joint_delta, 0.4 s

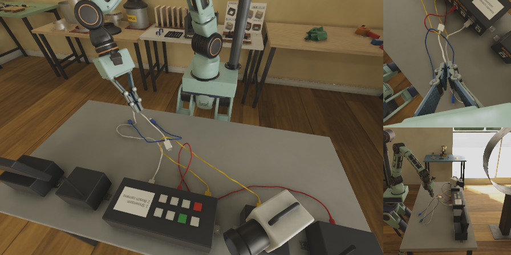R joints 34 16 -6 109 26 64 -116, 417 -182 1012, 16 34 -93, 89 -46 -1, 3. Torso joints 330. Base. Camera 841 112 1398, -68 -15 -72, -22 98 0

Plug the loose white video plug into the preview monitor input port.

R509503495495497506489497 B500500500
